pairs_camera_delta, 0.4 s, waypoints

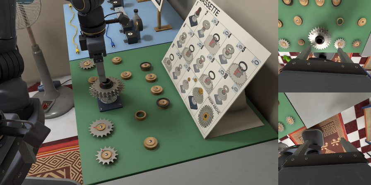R -207 158 486, 6 76 64, -10 65 -75, 110. L -116 -74 883, 7 76 64, 17 63 -76, 92. Base. Camera 665, -7 -76 -64

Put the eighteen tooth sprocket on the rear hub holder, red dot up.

R: position x=+0 y=+0 z=+0 | L: position x=-8 y=+57 z=-53 rotation rx=+0.5 ry=+3.9 rz=+3.4 | base forward=+0 left=+0 turn_left=+0.0
